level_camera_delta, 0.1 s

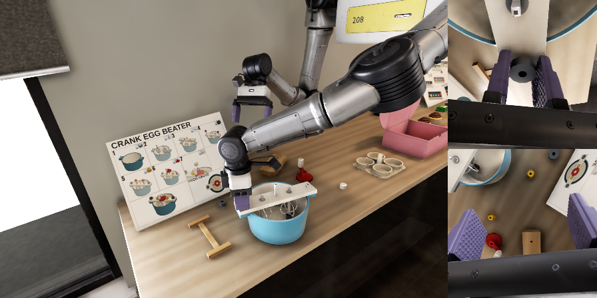R 58 274 761, -21 87 -45, -90 0 43, 94. L 2 428 545, 0 100 0, 3 0 -100, 27. Base. Camera 555, -5 44 90, 99 11 0

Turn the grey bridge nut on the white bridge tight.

R500500500 L500500500500500500511 B500500500
